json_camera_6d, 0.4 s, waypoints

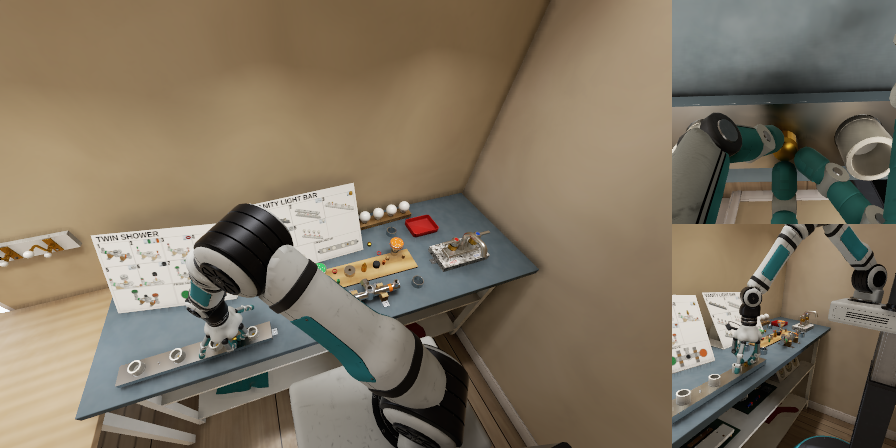R -331 366 834, 0 69 72, 79 44 -42, 15, tips 0 -14 145, 100 -32 139, 9 13 146, -9 13 146, -94 -30 143. Base. Camera 910, 0 -69 -72
{"arm": {"position": [-0.331, 0.366, 0.834], "rotation": [0.612, -0.571, 0.547, 0.791, 0.441, -0.425], "gripper": 0.015, "thumb": [0.000, -0.014, 0.145], "index": [0.100, -0.032, 0.139], "middle": [0.009, 0.013, 0.146], "ring": [-0.009, 0.013, 0.146], "little": [-0.094, -0.030, 0.143]}, "base": [0.000, 0.000, 0.000]}

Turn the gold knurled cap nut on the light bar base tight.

{"arm": {"position": [-0.332, 0.367, 0.836], "rotation": [0.818, -0.412, 0.402, 0.575, 0.591, -0.565], "gripper": 0.000, "thumb": [0.000, -0.013, 0.145], "index": [0.113, -0.036, 0.129], "middle": [0.008, 0.011, 0.145], "ring": [-0.008, 0.011, 0.146], "little": [-0.113, -0.037, 0.129]}, "base": [0.000, 0.000, 0.000]}
